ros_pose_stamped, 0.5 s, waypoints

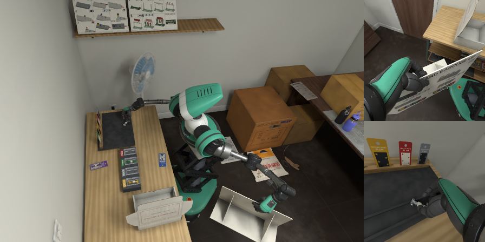R 413 -492 72, 28 18 -94, 54 -84 0, 16, tips 15 25 124, 15 68 126, 6 43 74, -10 40 65, -21 39 59. L -16 624 228, 4 -56 -83, -83 -47 28, 0, tips 15 -39 124, 21 -52 126, 4 -52 125, -12 -50 121, -27 -49 109. Base. Camera 752 961 1553, -37 -60 -71, -88 46 7
right_pose: {position: {x: 0.4126, y: -0.4924, z: 0.0718}, orientation: {x: -0.945, y: -0.280, z: -0.162, w: 0.046}}
right_gripper: {position: 0.0157}
right_thumb: {thumb_x: 0.0146, thumb_y: 0.0252, thumb_z: 0.1243}
right_index: {index_x: 0.0149, index_y: 0.0684, index_z: 0.1256}
right_middle: {middle_x: 0.0063, middle_y: 0.0433, middle_z: 0.0741}
right_ring: {ring_x: -0.0095, ring_y: 0.0400, ring_z: 0.0654}
right_little: {little_x: -0.0211, little_y: 0.0388, little_z: 0.0592}
left_pose: {position: {x: -0.0159, y: 0.6245, z: 0.2277}, orientation: {x: 0.845, y: -0.448, z: 0.152, w: 0.248}}
left_gripper: {position: 0.0000}
left_thumb: {thumb_x: 0.0149, thumb_y: -0.0395, thumb_z: 0.1242}
left_index: {index_x: 0.0207, index_y: -0.0520, index_z: 0.1256}
left_middle: {middle_x: 0.0043, middle_y: -0.0521, middle_z: 0.1253}
left_ring: {ring_x: -0.0122, ring_y: -0.0501, ring_z: 0.1214}
left_little: {little_x: -0.0268, little_y: -0.0489, little_z: 0.1089}
base: {forward: 0.0000, left: 0.0000, turn_left: 0.000}

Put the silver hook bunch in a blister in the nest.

right_pose: {position: {x: 0.4137, y: -0.4931, z: 0.0442}, orientation: {x: -0.948, y: -0.281, z: -0.147, w: 0.042}}
right_gripper: {position: 0.0159}
right_thumb: {thumb_x: 0.0146, thumb_y: 0.0253, thumb_z: 0.1243}
right_index: {index_x: 0.0146, index_y: 0.0687, index_z: 0.1255}
right_middle: {middle_x: 0.0063, middle_y: 0.0432, middle_z: 0.0738}
right_ring: {ring_x: -0.0095, ring_y: 0.0400, ring_z: 0.0655}
right_little: {little_x: -0.0209, little_y: 0.0388, little_z: 0.0592}
left_pose: {position: {x: -0.0158, y: 0.6245, z: 0.2285}, orientation: {x: 0.845, y: -0.449, z: 0.152, w: 0.249}}
left_thumb: {thumb_x: 0.0187, thumb_y: -0.0665, thumb_z: 0.1120}
left_index: {index_x: 0.0193, index_y: -0.0322, index_z: 0.1160}
left_middle: {middle_x: 0.0044, middle_y: -0.0493, middle_z: 0.1241}
left_ring: {ring_x: -0.0117, ring_y: -0.0466, ring_z: 0.1197}
left_little: {little_x: -0.0268, little_y: -0.0487, little_z: 0.1088}
